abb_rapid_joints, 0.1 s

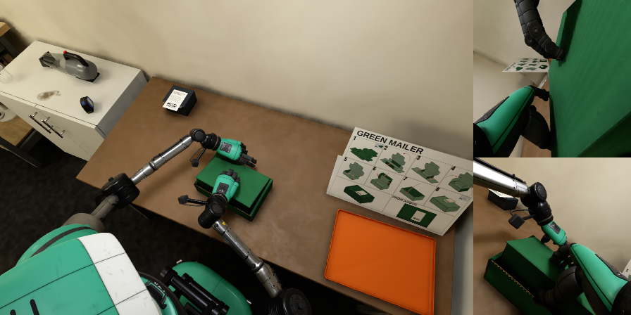R joints 56 21 -69 112 10 -76 65, 491 82 114, 24 17 -96, 93 24 27, 64, tips 15 9 125, 21 87 125, 4 89 126, -12 87 121, -28 90 109. L joints 56 27 -41 63 93 -58 -84, 645 111 54, 35 -23 -91, -8 96 -27, 96, tips 19 13 123, 23 -105 124, 6 -106 125, -10 -40 66, -22 -39 60. Torso joints 238. Base. Camera 240 -224 1027, 36 32 -87, 56 -83 -7
T_ROB_R: MoveAbsJ [56.3,21.0,-69.3,112.3,10.2,-76.5,65.1], vmax, fine, tool0;
T_ROB_R: g_MoveTo 64.0;
T_ROB_R: Set_thumb [15.1,9.1,124.6];
T_ROB_R: Set_index [21.1,87.2,125.4];
T_ROB_R: Set_middle [3.8,89.1,126.0];
T_ROB_R: Set_ring [-12.3,86.6,121.4];
T_ROB_R: Set_little [-27.8,89.9,109.0];
T_ROB_L: MoveAbsJ [55.7,27.4,-41.4,62.5,92.9,-58.4,-84.0], vmax, fine, tool0;
T_ROB_L: g_MoveTo 96.0;
T_ROB_L: Set_thumb [19.5,13.0,122.5];
T_ROB_L: Set_index [23.3,-105.5,124.4];
T_ROB_L: Set_middle [6.5,-105.9,125.3];
T_ROB_L: Set_ring [-10.2,-40.2,66.4];
T_ROB_L: Set_little [-21.6,-38.7,60.4];
Set_torso [238.0];
Set_base [0.0,0.0,0.0];

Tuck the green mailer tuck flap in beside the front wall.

T_ROB_R: MoveAbsJ [58.2,19.3,-68.1,110.2,18.6,-81.1,62.7], vmax, fine, tool0;
T_ROB_R: g_MoveTo 65.7;
T_ROB_R: Set_thumb [15.1,6.4,124.6];
T_ROB_R: Set_index [21.1,90.9,125.4];
T_ROB_R: Set_middle [3.5,85.1,124.9];
T_ROB_R: Set_ring [-12.3,89.9,121.4];
T_ROB_R: Set_little [-27.7,91.5,108.1];
T_ROB_L: MoveAbsJ [55.2,27.3,-41.1,62.2,93.1,-58.0,-84.6], vmax, fine, tool0;
T_ROB_L: Set_thumb [21.4,12.4,121.6];
T_ROB_L: Set_index [23.3,-105.6,124.5];
T_ROB_L: Set_middle [6.0,-105.4,125.2];
T_ROB_L: Set_ring [-10.4,-40.3,66.6];
T_ROB_L: Set_little [-21.0,-38.5,60.8];
Set_base [-0.1,-0.1,0.0];
